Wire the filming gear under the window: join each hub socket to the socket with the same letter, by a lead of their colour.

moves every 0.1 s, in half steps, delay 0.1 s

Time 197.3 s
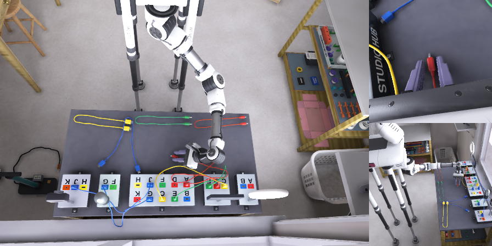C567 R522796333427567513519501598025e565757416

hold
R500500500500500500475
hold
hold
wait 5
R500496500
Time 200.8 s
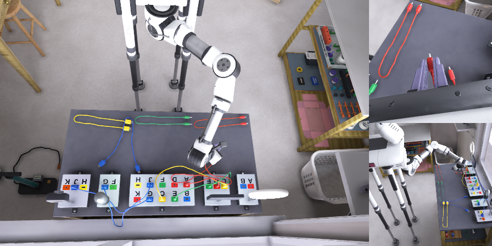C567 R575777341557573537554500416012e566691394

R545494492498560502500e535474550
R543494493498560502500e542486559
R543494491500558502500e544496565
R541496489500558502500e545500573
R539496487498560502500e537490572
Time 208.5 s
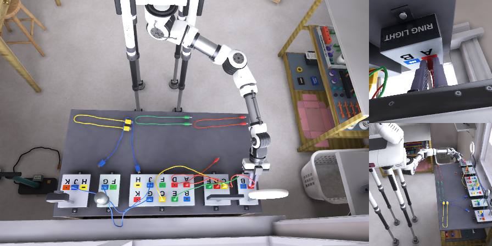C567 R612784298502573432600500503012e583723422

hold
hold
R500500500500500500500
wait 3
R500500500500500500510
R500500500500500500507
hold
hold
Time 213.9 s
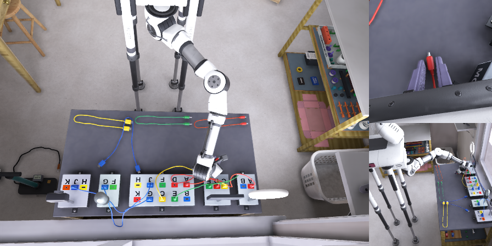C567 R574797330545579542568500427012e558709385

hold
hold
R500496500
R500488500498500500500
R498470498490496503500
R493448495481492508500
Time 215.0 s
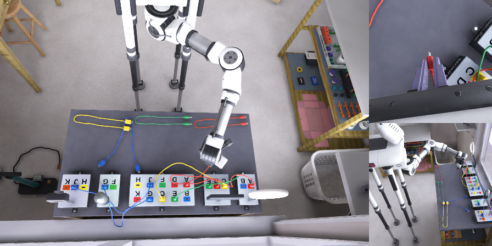C567 R566772326525596511581485443012e572689403

R425434465448476523500e527466557
R414446460448476523500e520474546
R408460457446478523500e516488534
R407480451446478523500e513504521
R407496449448478523500e509516507
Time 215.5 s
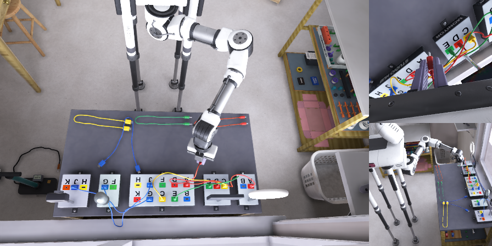C567 R543759315508594467594482471012e577684413

R411514449448476523500e505532493
R417532448446476523500e508564487
R433548448448478523500
R452560454454482520500
R469564464464484515500
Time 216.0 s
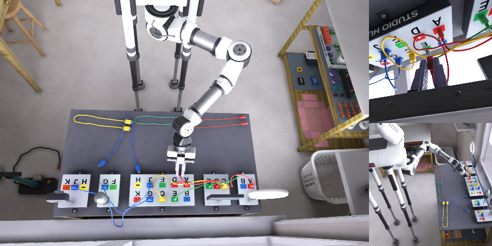C567 R524768302501571430600495497012e579704411

R483560476475488509500e496612501
R494548487485494506500e494572503
R499532494
R502518498
hold
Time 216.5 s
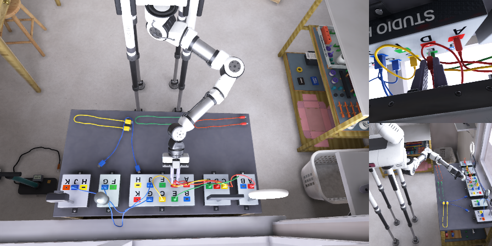C567 R522779298502561421600501502012e578721411

hold
hold
R502506500502498500500
R504512499502498502500
R502514500502498502500
R502514500
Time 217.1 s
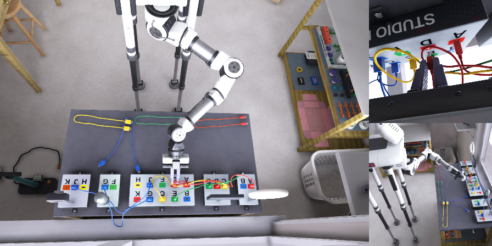C567 R522781298502562422600501503012e578722411

R500514500
R500518500
R500522500
R500530500
R500534500
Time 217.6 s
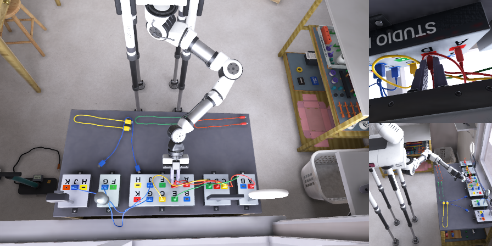C567 R522783298502562421600501504012e577726411

R500542500e496514497
R500542498506500501500
hold
R500526498
R500512498
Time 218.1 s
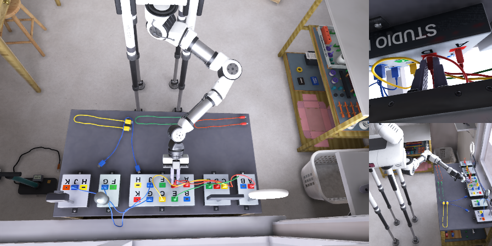C567 R522784298502559420600501504012e577727412

R500506498
R500504498
R500502498
hold
hold
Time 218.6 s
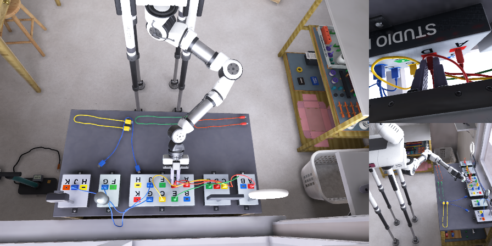C567 R522784298502563422600501504012e577724411

R500510500
R500516500
R500524500
R500532500
R500540500e493510493
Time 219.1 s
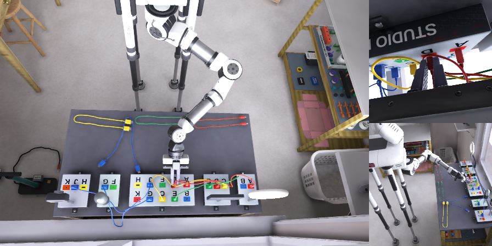C567 R522784298502561421600501504012e577727412

R500546498
hold
R500544498
R500530498
R500514498
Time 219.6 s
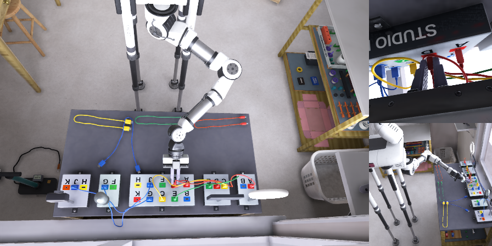C567 R522784298502559419600501503012e577727412

R500508498
R500504498
hold
hold
R500512500
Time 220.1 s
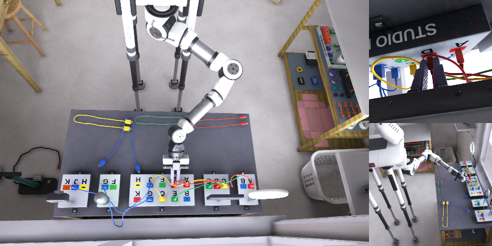C567 R522784298502562422600501504012e577724411

R500520500
R500530500
R498540500
R498548500e493514493
R500556500
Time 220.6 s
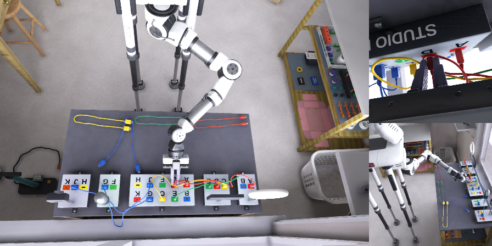C567 R522784298502559419600501504012e577728412

hold
R500552500
R498530500
R498508500
R500500500
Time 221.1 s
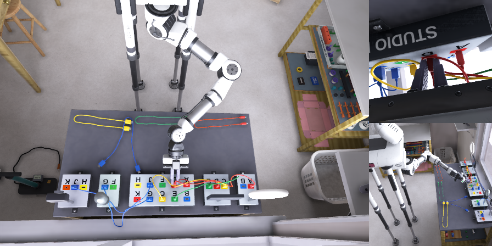C567 R522785298502560420600501504012e577727411

R500496500
R500494500
hold
hold
R500500500
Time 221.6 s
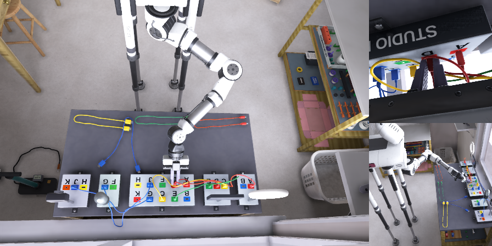C567 R522785298502563423600501504012e577725411

hold
R500500500500500500500
hold
hold
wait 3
R500500500498500500510
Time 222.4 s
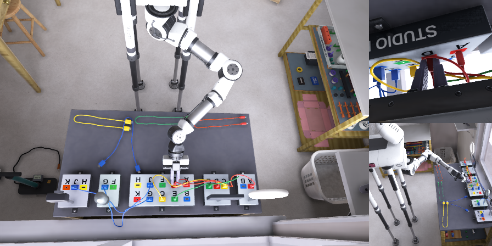C567 R522785298502563423600501504012e577725410

R500500500498500500507
R500500500500500500500
hold
R500500502
R499492506
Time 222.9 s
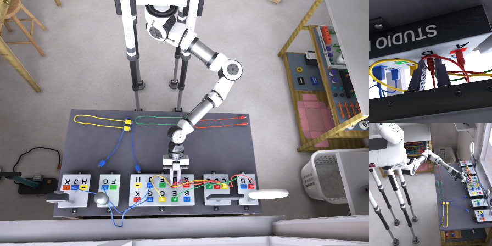C567 R522785298502563422600501504019e577725411

R500480514
R499462524
R494448533e517466520
R489434538499502496500e516452518
R479430539501506492500e511438509
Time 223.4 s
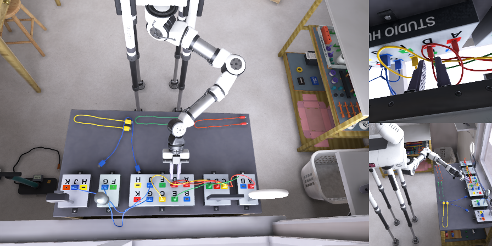C567 R521773305502563422600500503019e581718415

R472438536504514481500
R468452530506520471517
R465466525509528463500
R465478523511532456500
R466486520510532452500e467420462
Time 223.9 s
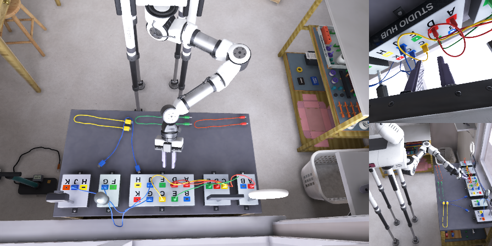C567 R513761313505567426595473482036e578698410

R464492519508534453500e461424461
R464498519510534454500
R462500519510534454500
R460502517510532452500e465478460
R462504515510532452500e467496460
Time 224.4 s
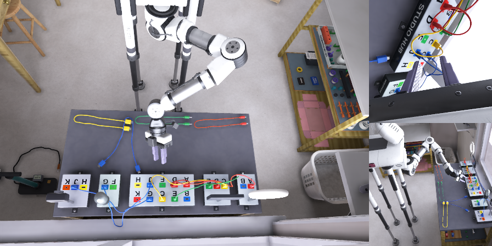C567 R502760318512569429564440453036e567683400

R462510515510534454500e465502460
R462512515510534454500e461502459
R462514515510532452500e462512456
R463516513508532453500e456504457
R463518513510534454500e448498458
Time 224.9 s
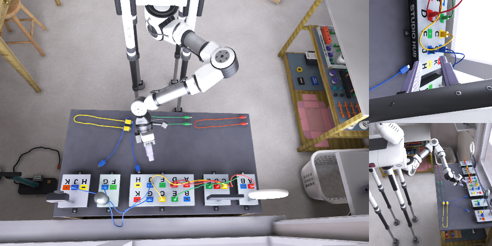C567 R492764322521568430516427434036e557684389

R465518512510534454500e455508461
R465522510510534454500e453508462
R467526510510534454500
R469526508508532453500e445510463
R471526508508532453500e451522466
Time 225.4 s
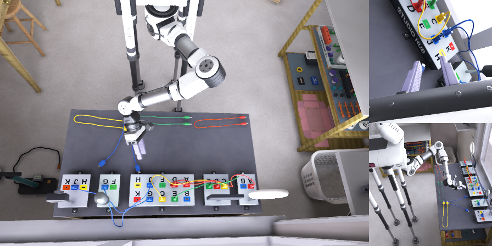C567 R483770325528564428464438431036e543685378

R471530508510534454500
R473532507510534454500
R477534507510532452500e446520473
R480536504510532452500e461530477
R484540504510534454500e453522480
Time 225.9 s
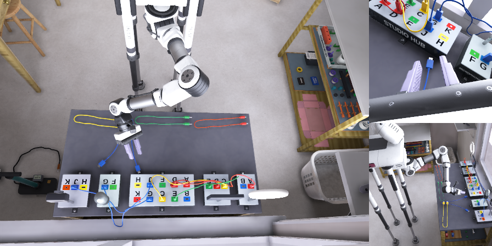C567 R476779327532558425423470444036e530690371

R488540502509532457500e451512482
R490538501507526463500e470524486
R494536503507520473500e489538491
R498526500504512483500
R498516500501506492500
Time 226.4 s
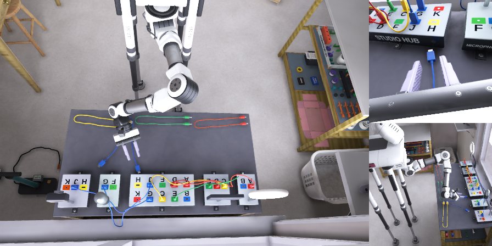C567 R474788327532553421408499462036e522696368

hold
hold
R502502498500500502496
R505504491
R510508481
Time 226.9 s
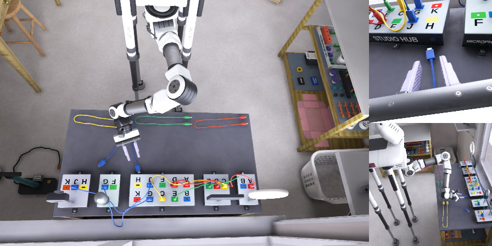C567 R475789326532553421407499463036e522697367

R514514468e523518503
R517520462e529534504
R516524466e527536505
R511526474500500500500e519536504
R506520485e518534502
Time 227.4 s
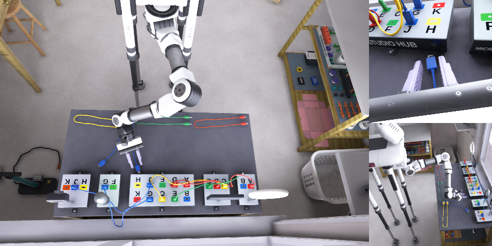C567 R478795318532553421407500462032e528705368

R503512492e515528504
R501506496
R500502498
hold
hold
R500500500500500500468
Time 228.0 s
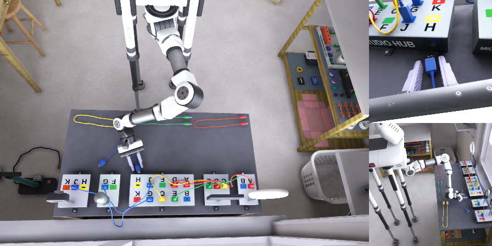C567 R479796316532553421407499462032e530708369

hold
hold
hold
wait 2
R500498500
R500492502500498500500
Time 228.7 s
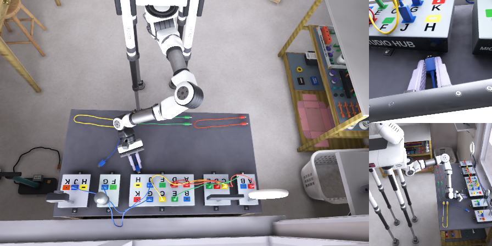C567 R479796316532553421407499462019e530708369

R501480504500496502500
R502456514499490510500
R505432524496482519500
R510410535493472527500
R518398544492464535500
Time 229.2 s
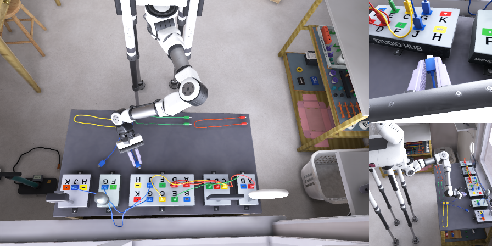C567 R480782322535556424414487451019e536702372

R530394549491460539500e563468534
R544398547491458539500e568470542
R562406541491456539500e581476554
R577414535491456541500
R592428525491458541500
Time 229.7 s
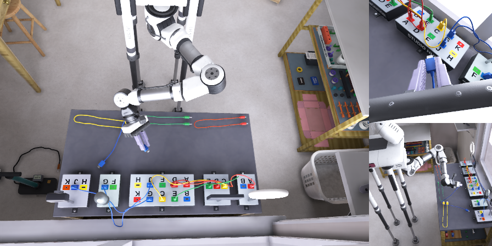C567 R493756333539564434449455426019e557696385

R603442517491458539500
R612456508491458539500
R619470501491458541500e585526614
R622484495491458541500e571530614
R622492491491460539500e553542604
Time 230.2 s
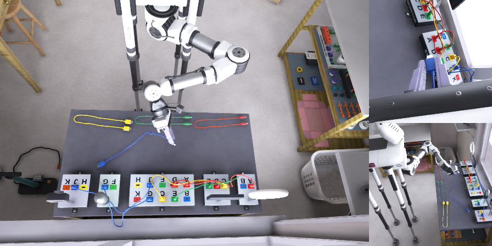C567 R523746335536574444500439421019e580701414

R621500485491460539500e542554593
R620508479491458539500e528554579
R620518475491458539500e518556566
R617522471491460539500e511552553
R615526467491460539500
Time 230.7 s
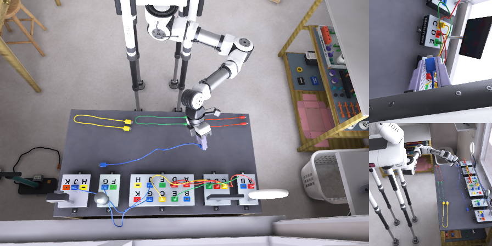C567 R555748329527582450551443435019e588715434

R612528464491460539500
R608536458491458539500
R605540454491458539500
R600544449491460539500e487536477
R596548444491460539500e485526464
